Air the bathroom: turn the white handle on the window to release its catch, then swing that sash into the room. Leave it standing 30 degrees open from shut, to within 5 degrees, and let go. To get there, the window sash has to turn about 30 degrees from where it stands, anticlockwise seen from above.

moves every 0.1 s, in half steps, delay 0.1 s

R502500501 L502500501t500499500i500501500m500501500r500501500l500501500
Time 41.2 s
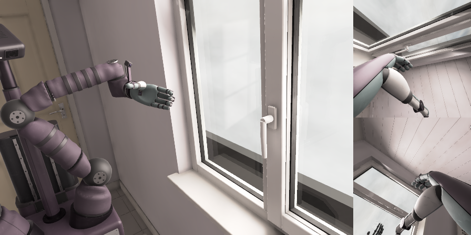C519 R384544359582494557557498418114t515476637i521609641m504609641r487610636l472611618e270552421 L474543448516483403407464491114t515524637i521391641m504391641r487390636l472389618e362550453

L499502497504506500500t500489502i500512500m500512500r500512500l501510503e511494501
L496508494510518498500l501511502e524484510
L491514487520532496500t500483501i500512500m500512500r500512500l500515501e540472527
L489522481530546495500t500486500i500512500m500512500r500512500l500512500e561462535
L489526472538558492500t500488500i500512500m500512500r500512500l500512500e575456542
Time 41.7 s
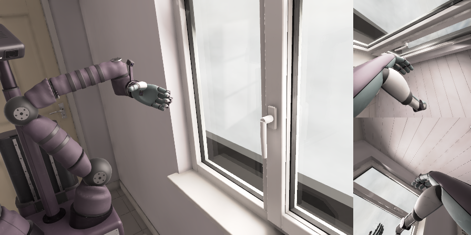C519 R384544359582494557557499418114t515476637i521609641m504609641r487610636l472611618e270552420 L472545446505490401406465499089t515509640i521404641m504404641r488404636l473405621e365548455

L490532466541568489500t500488500i500512500m500512500r500512500l500512500e583456553
L495534462542572488500t500489500i500512500m500512500r500512500l500512500e586460561
L498536459543574486500t500493500i500507500m500507500r500507500l500503500e587466559
L502538456543574481500t500493500i500504499m500502499r500505500l500502500e589472554
L508540453542574479500t500502500i500504500m500505500r500504500l500502500e591478546
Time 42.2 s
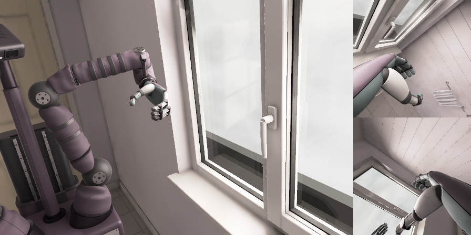C519 R384544359582494557557498418114t515476637i521609641m504609641r487610636l472611618e270552421 L468554439458521412412467534056t515492639i521422641m504422641r488421636l473419621e382540466

L515544447541572476500t500501500i500504500r500504500l500504500e595484539
L523546445540572473500t500501500e597488533
L534550441539570471500t500498500m500501500e604494530
L544552439537570467500t501488499i500507499m500504499e611498529
L558556438537568463500t500499500i500501500m500500499
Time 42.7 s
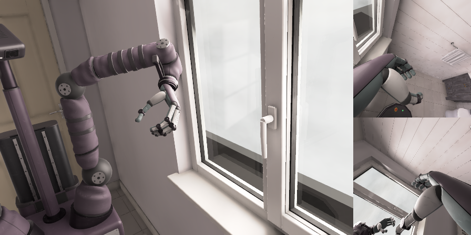C519 R384544359582494557557499418114t515476637i521609641m504609641r487610636l472611618e270552421 L471565430428553455433466566050t515491640i521426640m504426641r488425636l473423621e402536474

R499498502 L572558438535564457500i500499500m500499500
L587556439531556453500
L598554444527548451500
L606548450523536449500
L612544456522526448500
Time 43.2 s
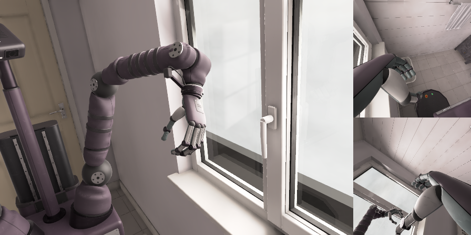C519 R384544359582494557557499418114t515476637i521609641m504609641r487610636l472611618e270552421 L488579420439579502455464582049t515490640i521426640m504426640r488425636l473423621e430540482

L614538461521514446500
L615534466522506444500
L617528472524498438500
L621524478531490435500
L615520484535484430500
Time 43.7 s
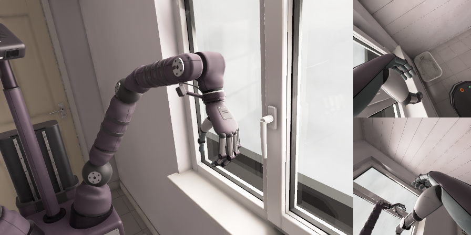C519 R384544359582494557557499418114t515476637i521609641m504609641r487610636l472611618e270552421 L515587413475595521449469580049t515490640i521426640m504426640r488425636l473423621e450548483

L608516490540480429500
L593512498543480428500
L580508505546482427500e515510479
L563508512549488426500
L550510516550494427500
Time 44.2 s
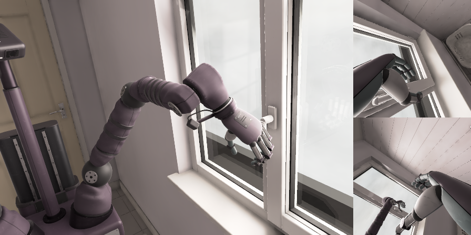C519 R384544359582494557557499418114t515476637i521609641m504609641r487610636l472611618e270552421 L539590413517586548426479563049t515490640i521426640m504426640r488425636l473423621e456552478

L535512520549500429500
L524514523545504433500
L516516522537508445500
L509514518529510456500
L504510513519508471500
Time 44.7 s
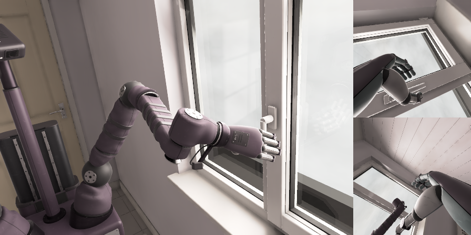C519 R384544359582494557557499418114t515476637i521609641m504609641r487610636l472611618e270552421 L547591418550551570420496560049t515490640i521426640m504426640r488425636l473423621e455551477

L500506509510506485500
hold
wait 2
L499498502
hold
hold
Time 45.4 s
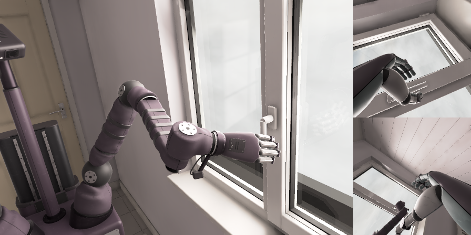C519 R384544359582494557557499418114t515476637i521609641m504609641r487610636l472611618e270552421 L548592419557541571422500563049t515490640i521426640m504426640r488425636l473423621e454551478

L500496504
hold
hold
L498496504
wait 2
L500500504t500499500i500501500m500501500r500501500l500501500
L512508520501498498500t500488500i500511500m500512500r500512500l500512500
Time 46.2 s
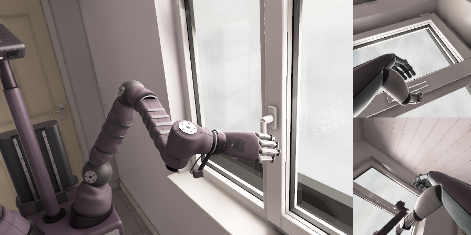C519 R384544359582494557557499418114t515476637i521609641m504609641r487610636l472611618e270552421 L548591419557541571422500563049t515490640i521426640m504426640r488425636l473423621e453550478

L526518538r500512500
L537526550i500506500m500506500r500505500l500506500
L538528553t500498500i500504500m500503500r500503500l500503500
L531524545t500502500i500499500m499500500
L522516531498500499500t500494499i500505499m500504499
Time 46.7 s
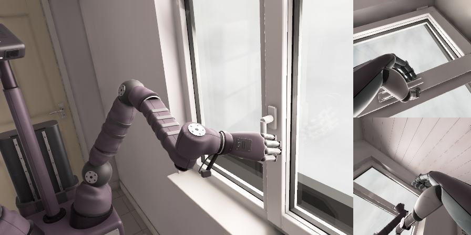C519 R384544359582494557557499418114t515476637i521609641m504609641r487610636l472611618e270552421 L554596427556540572421500562027t515479640i521437640m504437640r487436636l473434621e453550480

L518508513496500498500t500498500i500501500m500501500
L516502495491500495500t501490498i500505499m501503499e516512504
L522494471479500487500t500502501i500499501m500500501
L531486451467500481500
L535476439460502478500
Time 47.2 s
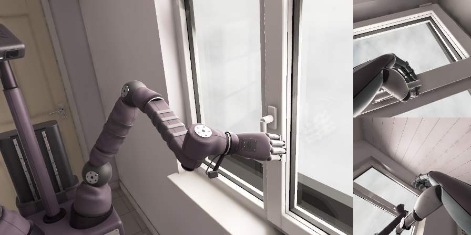C519 R384544359582494557557499418114t515476637i521609641m504609641r487610636l472611618e270552421 L559597427558543569421507561024t515479640i521440640m504439640r487437636l473435621e455552481

L539466432457502474500t501494499
L537454431455502473500t503480498i500503499m500502499r500504501l500507500
R502500496 L536446429455502473500t504462495i499509497m500505498
L530438432455502473500t503448489i499516494m500508496
L523434442455502473500t503440485i499516493m500509496
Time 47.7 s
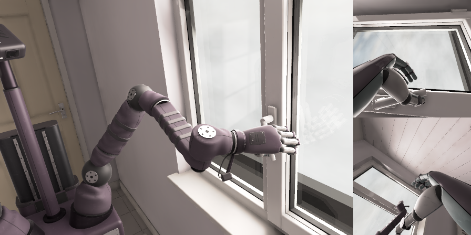C519 R384544359582494557557498418114t515476637i521609641m504609641r487610636l472611618e270552421 L566592417566551555425539554041t516500641i520445639m504442639r488444636l473441621e461556480

L515436456461502476500
L508450475t501454487i500503499m500502500
L505466487487500491500t496496500i501482507m500490504r500494500l500493500
L502474492t495498501m500489504
R498500499 Lt494496500i501485505
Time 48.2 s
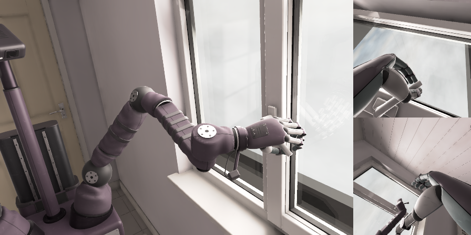C519 R384544359582494557557499418114t515476637i521609641m504609641r487610636l472611618e270552421 L569586410573553543432557545023t519484640i521448638m504444639r488441636l473438621e463557479

Lt494489499
L497486501500500500500t494485498
Lt494482498
Lt494481497
L497498501t494479497
Lt494478496
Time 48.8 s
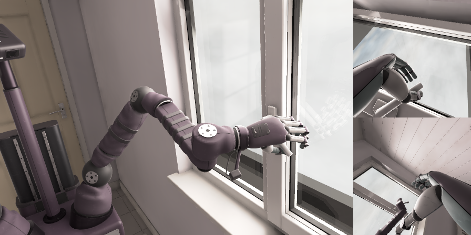C519 R385544359582494557557499418114t515476637i521609641m504609641r487610636l472611618e270552421 L570585409573553543432558544033t517487641i521439640m504439640r488438636l473435621e463558478

L499494502t495478496
L499490502t497479496
Lt498479496
L500486500
L502472496493500496500t499480495
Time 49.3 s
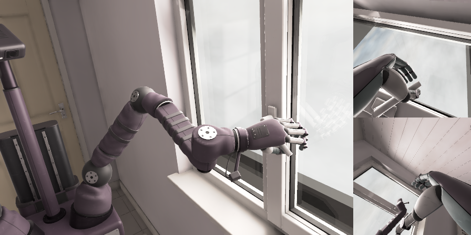C519 R384544359582494557557499418114t515476637i521609641m504609641r487610636l472611618e270552421 L569587410573553543432558544027t513480640i521439640m504439640r488438636l473435621e463558478

L504456493482500491500t499480495
L504440488471500483500t499479495
L502430487463500477500t499475495
L500424487459500475500t499469494
L496420489457500474500t498465493
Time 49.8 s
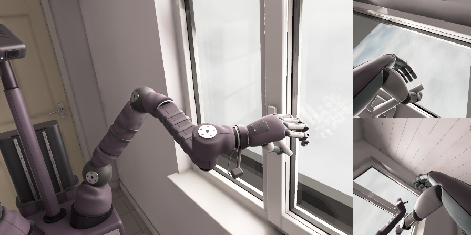C519 R385544359582494557557499418114t515476637i521609641m504609641r487610636l472611618e270552421 L571583409576553536436568536036t515490640i521439640m504439640r488438636l473435621e463558479

L495418493455500473500t498463493
L492418498454500472500t498462492
L489416504454500472500
L487418509454498472500t498462491
L485418512455498473500e496498507
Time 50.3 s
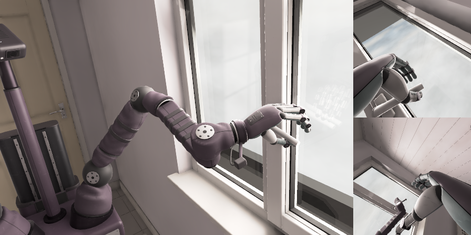C519 R385544358582494557557499418114t515476637i521609641m504609641r487610636l472611618e270552421 L572574407586548520450586512034t515488641i521439640m504439640r488438636l473435621e462557480

L483420516457498474500t497462490
L483430516468500479500
hold
Lt496462489
hold
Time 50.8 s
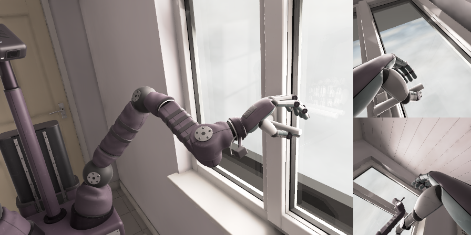C519 R385544358582494557557499418114t515476637i521609641m504609641r487610636l472611618e269553421 L572567407592538508463592489034t515488640i521439640m504438640r488438636l473435621e463558481

hold
L486454511498498499500
hold
Lt496460489
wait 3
Lt496459489
hold
L482456509499498497500
L476458503499494497500t495459489
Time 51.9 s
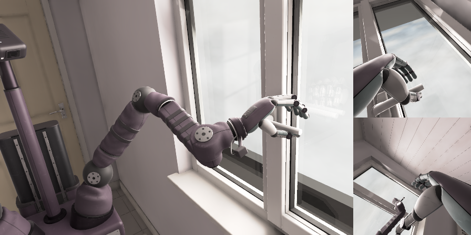C519 R385544358582494557557499418114t515476637i521609641m504609641r487610636l472611618e269553421 L572567407592538508463592488035t514488640i521439640m504438640r488438636l473435621e463558481

L463460493497490496500
L447464476496486498500
L427464459496480498500
L412466440496476498500t498463489
R493498501 L404470425496472498500
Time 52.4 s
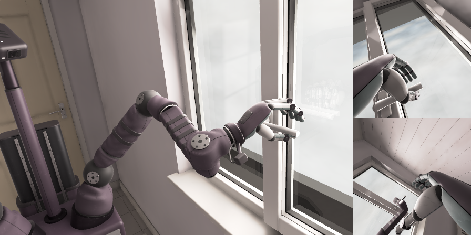C519 R385544359582494557557499418114t515476637i521609641m504609641r487610636l472611618e269553421 L567568403592536516466593483030t510483640i521439640m504438640r488438636l473435621e466561477

L404476416496468498500t501465489e514530384
L410482412496468498500t502466490e497526369
L416486413497470496500t503468490e482522363
R495498502 L427488418496472496500t505470491e475526368
L439488426496476496500t505473492e469528379
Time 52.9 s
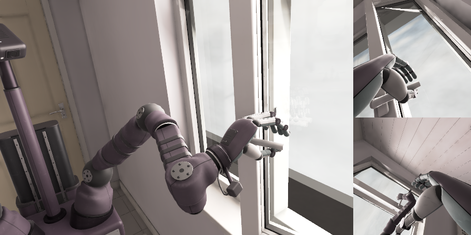C519 R385544359582494557557499418114t515476637i521609641m504609641r487610636l472611618e269552421 L552570387587535535472593475021t509475638i521439640m504438640r488438636l473435621e469567455

L449488436496480498500t506476493e468528394
L459490448496484498500t506478493e468524412
L468490461498488499500t506479494e470518431
L477490475498492499500t506480495e475510452
L484490487t506481495e482504469
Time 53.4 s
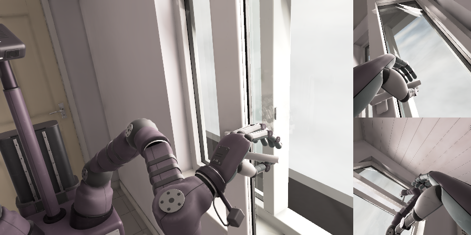C519 R385544358582494557557499418114t515476637i521609641m504609641r487610636l472611618e270552421 L544570375582534545478593470019t513472638i521439640m504438640r488438636l473435621e464573434

L491490495t505482495
Lt505483496
Lt504484496
R496498503 Lt504484496
Lt504485496
Lt504489497i500496500m500496500r500495500l500496500
Lt504504499i500484500m500484500r500488500l500485500
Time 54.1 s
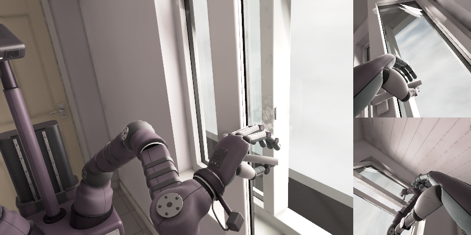C519 R385544359582494557557499418114t515476637i521609641m504609641r487610636l472611618e270552421 L543570374582534546479593470020t514474639i521439640m504438640r488438636l473435621e462573431

L494492499t504518501i500474500m500479500r500480501l500473500
L492494498t504536502i500467500m500473501r500472501l500466500e488494489
L489498495t504542499i500467500m500470502r500466500l499469497e484494487
L480494490t499531497m500475500e477490484
L464486482t497515496m500484498r500484498e471488478
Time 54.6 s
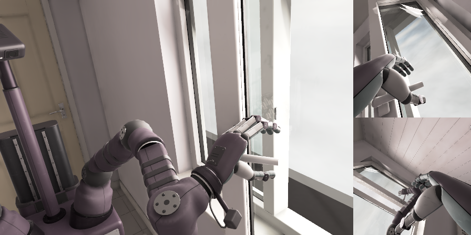C519 R384544359582494557557499418114t515476637i521609641m504609641r487610636l472611618e270552421 L542569373582534546479593469091t519509641i521401641m504406642r488405638l472396621e460572430

L445478472t496505498m500494498e456484471
L427470463e445482463
L420466459e437482457
L421466460e436486459
L436470468e442490464
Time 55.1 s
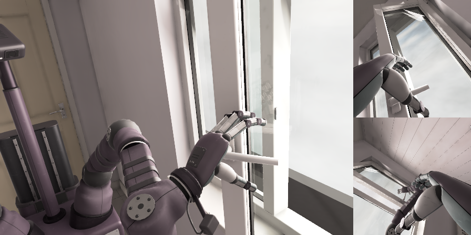C519 R384544359582494557557499418114t515476637i521609641m504609641r487610636l472611618e270552421 L530564367582534546478593469114t516525637i521391641m504391640r488390636l472389618e451569425

L452478476e452494471
L471486487e471496478
hold
hold
hold
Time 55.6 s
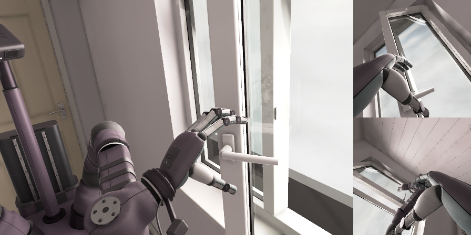C519 R384544358582494557557499418114t515476637i521609641m504609641r487610636l472611618e270552421 L521560362582534546478593470114t515525637i521391641m504391640r488390636l472389618e442567420

hold
hold
hold
hold
hold
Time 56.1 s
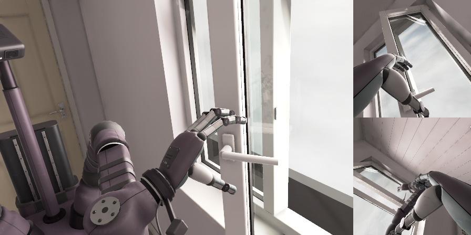C519 R384544358582494557557499418114t515476637i521609641m504609641r487610636l472611618e270552421 L521560362582534546478593469114t515525637i521391641m504391640r488390636l472389618e442567420

hold
hold
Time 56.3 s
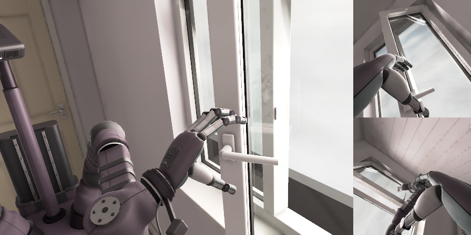C519 R384544358582494557557499418114t515476637i521609641m504609641r487610636l472611618e270552421 L521560362582534546478593469114t515525637i521391641m504391640r488390636l472389618e442567420

hold
hold
hold
hold
hold
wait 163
done
